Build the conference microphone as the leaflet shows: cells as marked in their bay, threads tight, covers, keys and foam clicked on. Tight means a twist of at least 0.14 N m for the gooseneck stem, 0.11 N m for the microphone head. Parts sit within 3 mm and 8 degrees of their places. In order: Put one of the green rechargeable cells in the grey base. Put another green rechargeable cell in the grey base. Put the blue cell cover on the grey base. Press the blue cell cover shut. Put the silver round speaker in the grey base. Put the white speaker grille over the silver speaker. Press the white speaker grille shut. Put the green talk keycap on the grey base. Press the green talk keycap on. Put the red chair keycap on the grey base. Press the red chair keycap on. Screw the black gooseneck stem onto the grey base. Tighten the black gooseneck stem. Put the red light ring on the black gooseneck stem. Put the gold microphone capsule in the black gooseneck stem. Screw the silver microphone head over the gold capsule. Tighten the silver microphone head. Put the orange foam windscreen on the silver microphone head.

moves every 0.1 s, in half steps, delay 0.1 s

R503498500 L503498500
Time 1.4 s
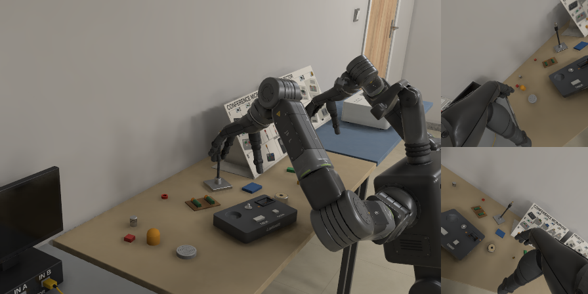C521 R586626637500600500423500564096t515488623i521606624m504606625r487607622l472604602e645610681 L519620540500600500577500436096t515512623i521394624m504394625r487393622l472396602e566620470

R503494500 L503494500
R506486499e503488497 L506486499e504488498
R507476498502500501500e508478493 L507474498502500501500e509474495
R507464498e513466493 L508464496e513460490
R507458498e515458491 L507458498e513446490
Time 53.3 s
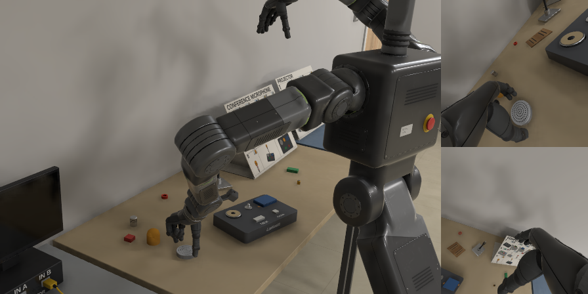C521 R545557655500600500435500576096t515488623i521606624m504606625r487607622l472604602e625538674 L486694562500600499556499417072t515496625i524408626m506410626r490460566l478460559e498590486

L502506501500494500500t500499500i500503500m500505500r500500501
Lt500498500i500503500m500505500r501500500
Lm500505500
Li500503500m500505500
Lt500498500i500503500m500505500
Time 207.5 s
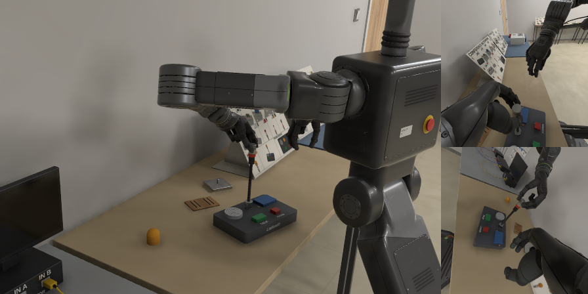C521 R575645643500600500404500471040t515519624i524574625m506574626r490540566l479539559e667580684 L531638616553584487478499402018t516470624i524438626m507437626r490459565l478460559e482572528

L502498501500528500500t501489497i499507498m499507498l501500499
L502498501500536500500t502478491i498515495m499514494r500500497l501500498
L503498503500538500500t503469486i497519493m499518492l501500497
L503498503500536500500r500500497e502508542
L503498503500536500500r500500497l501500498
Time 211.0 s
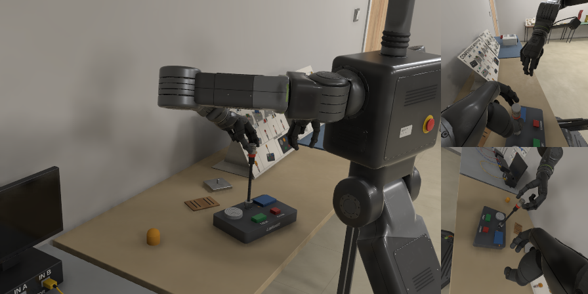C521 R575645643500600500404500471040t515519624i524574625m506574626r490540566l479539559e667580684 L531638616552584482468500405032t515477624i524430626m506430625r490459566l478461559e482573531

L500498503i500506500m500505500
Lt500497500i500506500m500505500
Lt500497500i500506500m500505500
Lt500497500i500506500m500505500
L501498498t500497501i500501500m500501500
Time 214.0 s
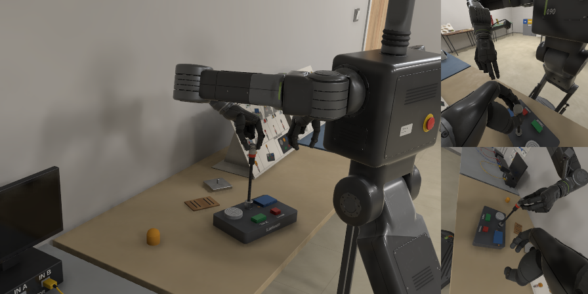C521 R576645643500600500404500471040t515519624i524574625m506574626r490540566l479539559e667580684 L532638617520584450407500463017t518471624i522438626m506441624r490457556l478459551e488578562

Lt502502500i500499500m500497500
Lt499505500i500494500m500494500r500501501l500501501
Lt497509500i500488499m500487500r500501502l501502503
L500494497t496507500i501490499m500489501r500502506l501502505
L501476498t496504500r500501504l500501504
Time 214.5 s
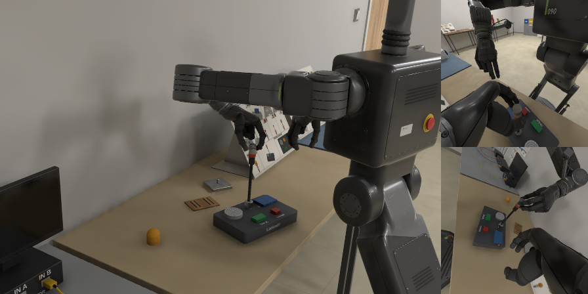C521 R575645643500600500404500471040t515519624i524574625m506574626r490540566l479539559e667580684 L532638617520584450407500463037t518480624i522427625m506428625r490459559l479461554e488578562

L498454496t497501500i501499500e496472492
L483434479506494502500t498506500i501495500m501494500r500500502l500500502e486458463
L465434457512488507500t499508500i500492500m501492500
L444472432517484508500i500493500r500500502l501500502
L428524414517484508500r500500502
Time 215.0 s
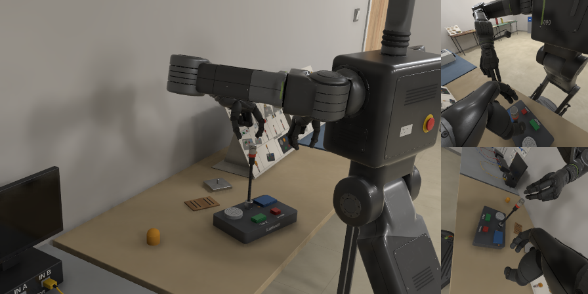C521 R576645643500600500404500471040t515519624i524574625m506574626r490540566l479539559e667580684 L525626610520588457410499456054t515487624i523419625m507419625r490459563l479461558e483570548

L420558408517484508500l500500502e487518372
L419570415518482509500r500500502e497518382
L419576422517482511500l500500501e505522394
L417578428517482511500e511528406
L412574437517484514500e513520423
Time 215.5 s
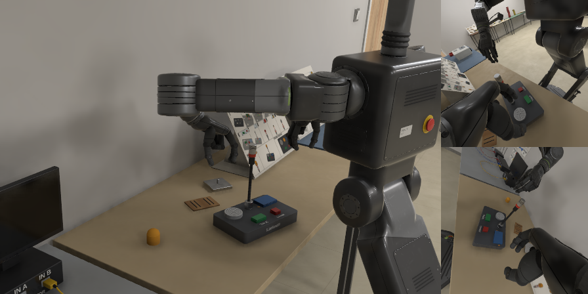C521 R575645643500600500404500471040t515519624i524574625m506574626r490540566l479539559e667580684 L506642591518594472417500444056t515489624i523418625m507418625r490459566l479461560e482575524

L406576445517484514500e512518443
L401576454514482514500
L400574461514482514500
L397578466513482516500
L397578469515484517500
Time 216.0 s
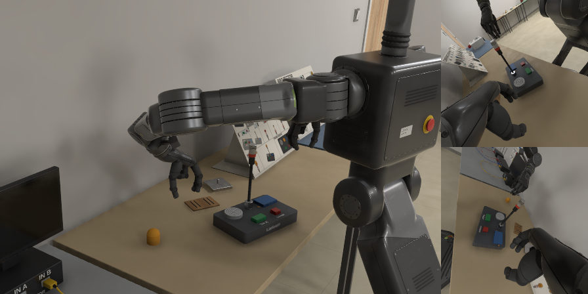C521 R575645643500600500404500471040t515519624i524574625m506574626r490540566l479539559e667580684 L479664579510599489428500431056t515489624i523418625m507418625r490459566l479461560e485582510

L406576473513484516500
L419574479512486514500
L449562487508490512500e499528520
L477548494505494507500e499520520
L496526499
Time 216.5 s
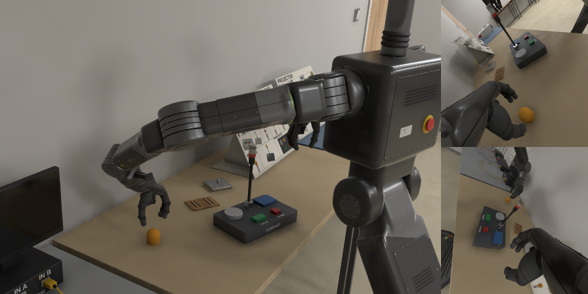C521 R575645643500600500404500471040t515519624i524574625m506574626r490540566l479539559e667580684 L461681574501600498435499424056t515489624i523418625m507418625r490459566l479461560e485589513

hold
hold
hold
hold
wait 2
L502496501
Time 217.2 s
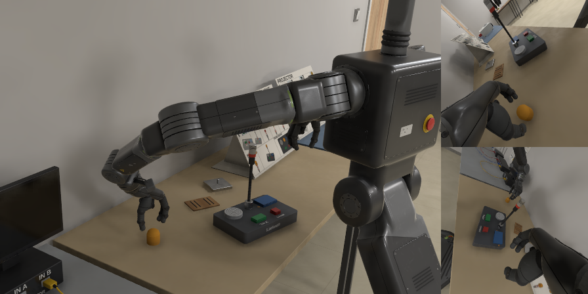C521 R575645643500600500404500471040t515519624i524574625m506574626r490540566l479539559e667580684 L461683575500600499436499423056t515489624i523418625m507418625r490459566l479461560e485590514

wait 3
L505514504502502501500t500498500i500501500m500501500
L506530505503504503500t500493500i500503500m500503500r500500499l500500499
L506536505t500498500i500501500m500501500r500501500l501500500
L504532501t500494500i500504500m500503500r500500499l500500499
L503530500t500498500i500504500m500504500r500500501l500500501
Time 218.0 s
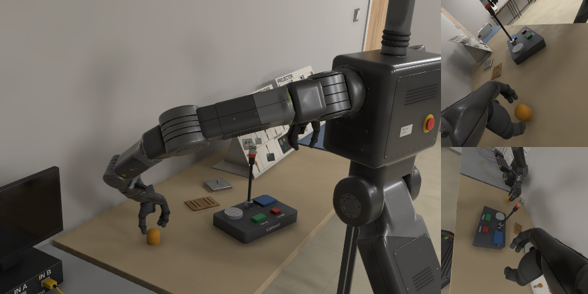C521 R575645643500600500404500471040t515519624i524574625m506574626r490540566l479539559e667580684 L461689575499600500434500424050t515485625i523420625m507420625r491460565l479461559e486595517

L503528500t500496500i500502500m500502500l500499500
L503516500500496500500t500499500i500502500m500502500l500500501
L502504501500494500500t500496500i500505500m500505500
Lt500496500
Lt500496500i500505500m500505500
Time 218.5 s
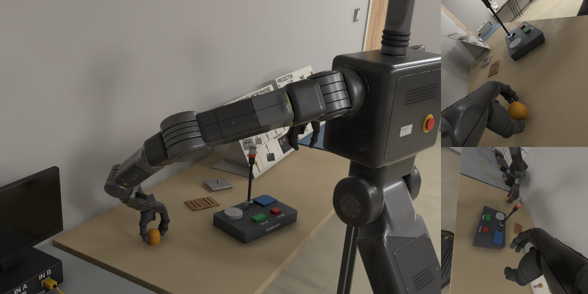C521 R575645643500600500404500471040t515519624i524574625m506574626r490540566l479539559e667580684 L461694575500600500436500423039t515480625i523426625m506426625r491460566l478461560e486597518

Lt500496500i500505500m500505500
Lt500495500i500505500m500505500
Lt500498500i500501500m500501500
L503488500t500493498i500502499m500502499r500500499l501500499
L504468501t501488497i499504499m500504498r500500497l501500497
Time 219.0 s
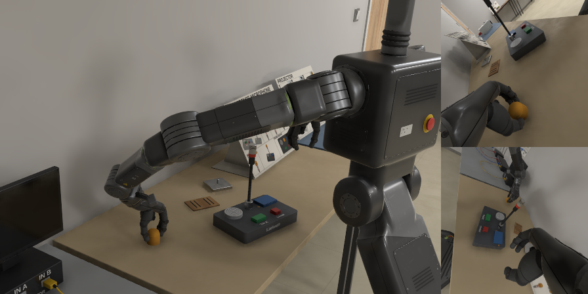C521 R575645643500600500404500471040t515519624i524574625m506574626r490540566l479539559e667580684 L461693576500600500437500423033t515478625i524430626m507430626r491460566l478461560e486597518

L517442508t501487497i499506499m500506498
L535418518500502500500r499500497l501500497
L554404528500504500500i500507498m499507498r499500497l501500497
L565396537500506500500t500488497i500507498r500500497
L573396543500506500500r500500497l500500498
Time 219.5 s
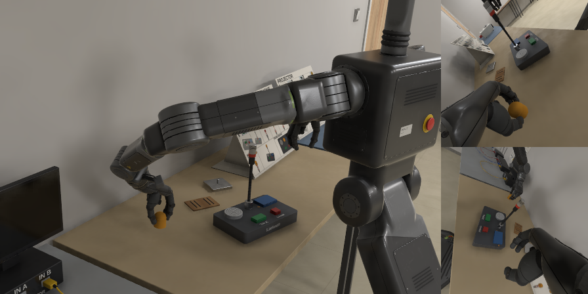C521 R575645643500600500404500471040t515519624i524574625m506574626r490540566l479539559e667580684 L467679579499600500436500424028t516474624i523431625m506431625r490460562l479461556e486588510

L577396544501506498500i499505499r500499497l500500498
L579398545500504497500
L579402545498504499500r500499498l500499498
L584406549500506500500
L590408551500506500500e493476515
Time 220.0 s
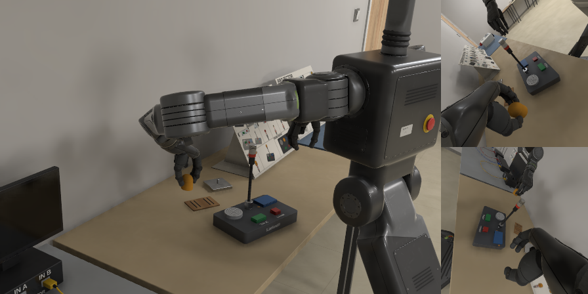C521 R575645643500600500404500471040t515519624i524574625m506574626r490540566l479539559e667580684 L488651591499600500432499427025t515473623i523432625m506432625r490459558l479460552e487579505

L594416552500506497500i500506499r500499499l500499499e489476530
L596422553e487474538
L599432556500504500500e486476553
L602438558500506500500m500506498r499499499l500499499e484478564
L603448560e487476580
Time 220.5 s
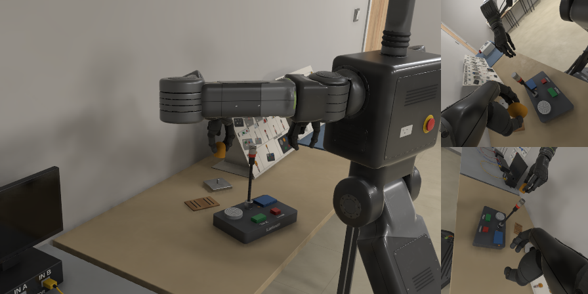C521 R575644643500600500404500471040t515519624i524574625m506574626r490540566l479539559e667580684 L512632604499600500429499430024t515472623i523433625m506433625r490458556l478459551e483572516

L600458557501504498500e490472579
L582476545501504498500
L554498528
L529512515
hold
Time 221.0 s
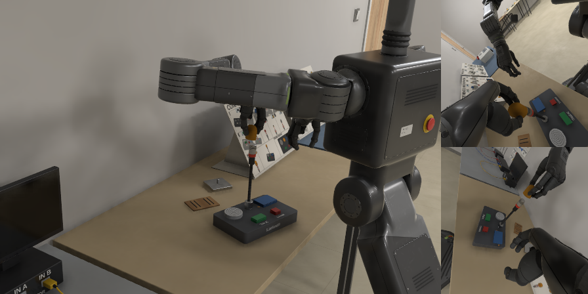C521 R576645643500600500404500471040t515519624i524574625m506574626r490540566l479539559e667580684 L531626616500600500426499433024t515472623i523434625m506434624r490457556l478458551e482569532

hold
L500498497
hold
hold
hold
hold
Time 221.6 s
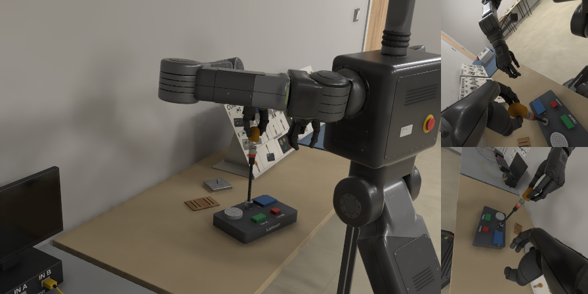C521 R575645643500600500404500471040t515519624i524574625m506574626r490540566l479539559e667580684 L532627616500600500426500432023t515472623i523434625m506434624r490457556l478458551e482569532

L500500497
hold
hold
hold
L499504494505500497500
L498512493509500495500
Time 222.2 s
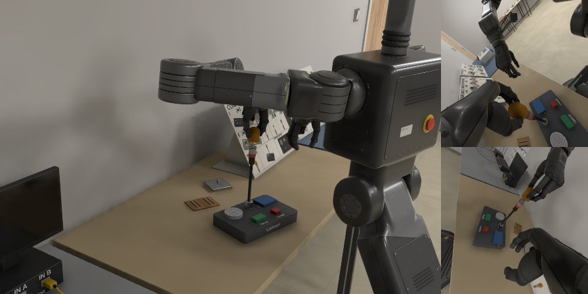C521 R576645643500600500404500471040t515519624i524574625m506574626r490540566l479539559e667580684 L532627616501600501426501433026t515474624i524433625m506433625r490457556l478458551e482570531

L498514493t501492498i499504499m500503499
L500514497504500498500
L501512498
L503512500m500504499
hold
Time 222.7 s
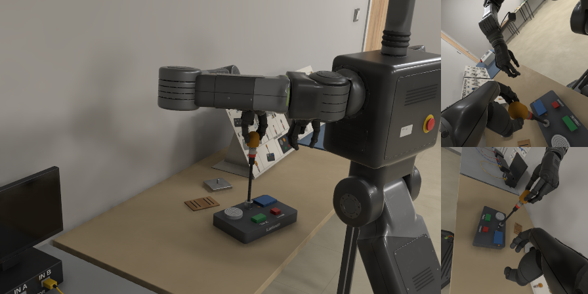C521 R575645643500600500404500471040t515519624i524574625m506574626r490540566l479539559e667580684 L532630616503600505426505433029t515476624i523431625m506432625r490457556l478458551e482572528

L501502498
hold
hold
L501508498
L501516498
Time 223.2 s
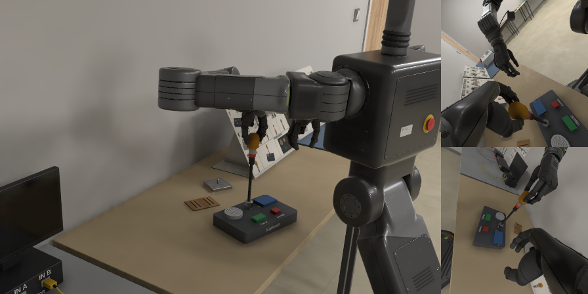C521 R575645643500600500404500471040t515519624i524574625m506574626r490540566l479539559e667580684 L532631616503600505426505433031t515477624i523431625m506431625r490457556l478458551e482573528

L501520498
L501520498
L501518498
L501514498
L500510497t502487498
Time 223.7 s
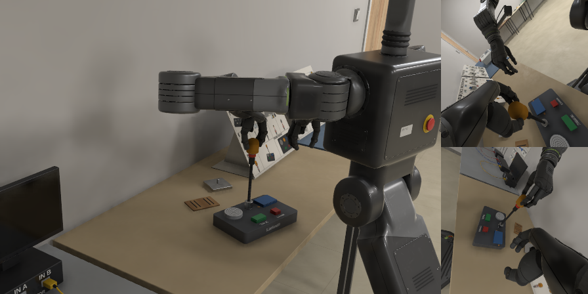C521 R576645643500600500404500471040t515519624i524574625m506574626r490540566l479539559e667580684 L532636616503600505426506433031t515477624i523431625m506431625r490457556l478458551e482575529

Lt502486498i499507499m500506499
L500502497t502485497i499508498m500507498
L500498497
L501494498t502485497i499509498
L501492498
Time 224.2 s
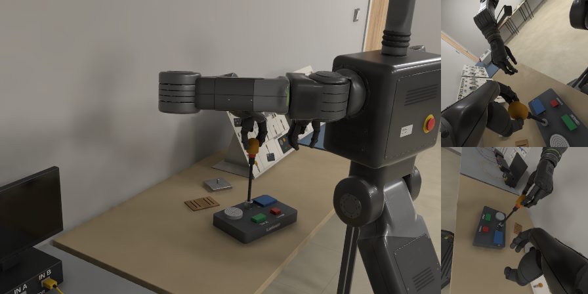C521 R576645643500600500404500471040t515519624i524574625m506574626r490540566l479539559e667580684 L532635616503600505426505433031t515476624i524430625m506431625r490457556l478458551e482575529

Lt502487498i499508498m500507498
Lt502489498i499507498m500506498
Lt502487498i499508499m500507498
Lt502486497i499509498
Lt502485497m500508497
Lt501492499i499505499m500504499
L503494497500496500500t500501500i500499500m500500499
L503494497500494500500m500499500
Lt500501500i500498500m500498500
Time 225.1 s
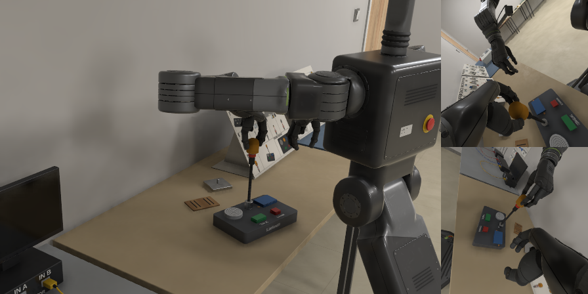C521 R575645643500600500404500471040t515519624i524574625m506574626r490540566l479539559e667580684 L532635616503600504427505431033t515478625i524429626m506430626r490457556l478458551e482575529

L501488498t500502500i500498500m500498500
L501470498t500503500i500497500m500498500
Re500500500 L496450489t500507499i500493499m500492499r500501504l500501503e501476486
Re500502500 L489432476t500508499i500492499m500491499e504470470
L476428453497502500500t500502500i500499500m500498500r501503504l501502506e507476444
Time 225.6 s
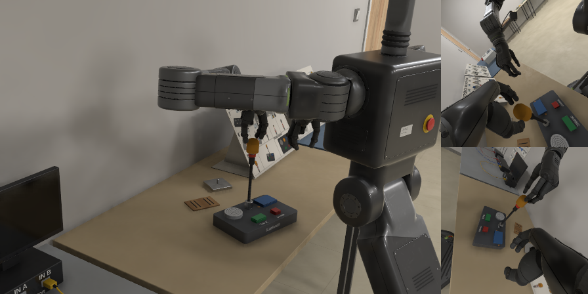C521 R575645643500600500404500471040t515519624i524574625m506574626r490540566l479539559e667580684 L531626614503600505428505431048t515485624i524421625m507421625r490458559l478459553e482570525

L463434424496502502500t500504500i500496500m500496500r500501505l501501503e513488416
L454446404496502502500t500509500i500491500m500492500e523492395
L449456398496502502500t500514500i500485500m500486500r500499503l500500502
L449464400496502502500t500512500m500489500r500500502
L453472408496502502500r500500502
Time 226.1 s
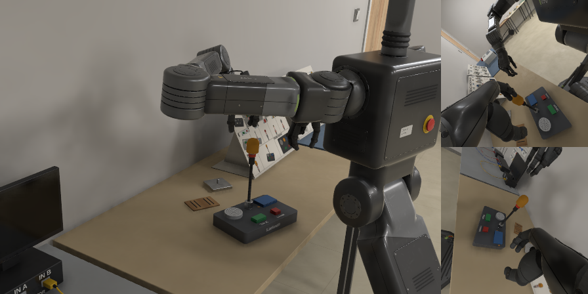C521 R575645643500600500404500471040t515519624i524574625m506574626r490540566l479539559e667580684 L521614594501600503427503432072t515496624i524409626m507410626r490459564l478460557e486569506

L460484425496502502500l501500502
L473500448496502502500
L485506470
L494506488
hold
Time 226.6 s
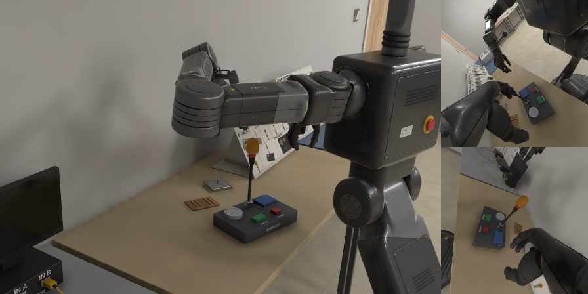C521 R575645643500600500404500471040t515519624i524574625m506574626r490540566l479539559e667580684 L513612580500600501426501432080t515501624i524406625m507406625r490459566l479461559e493572490

hold
hold
hold
hold
hold
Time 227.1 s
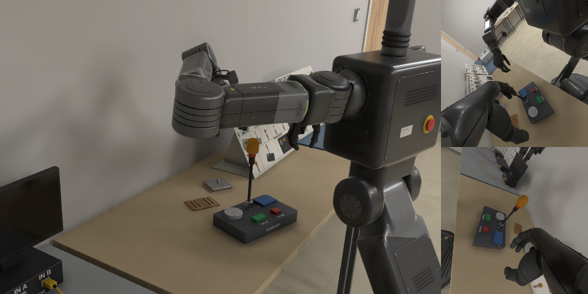C521 R575645643500600500404500471040t515519624i524574625m506574626r490540566l479539559e667580684 L513612580500600500426500432080t515501624i524406625m507406625r490459566l479461559e494572490

hold
hold
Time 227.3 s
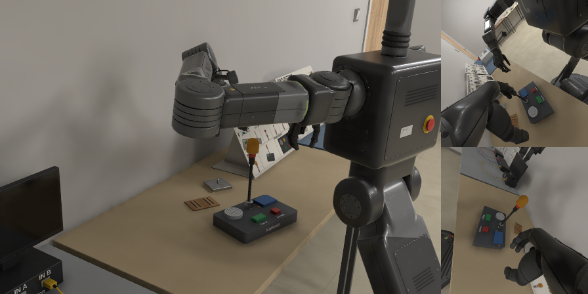C521 R575645643500600500404500471040t515519624i524574625m506574626r490540566l479539559e667580684 L513612580500600500426500432080t515501624i524406625m507406625r490459566l479461559e494572490

L502498501
done
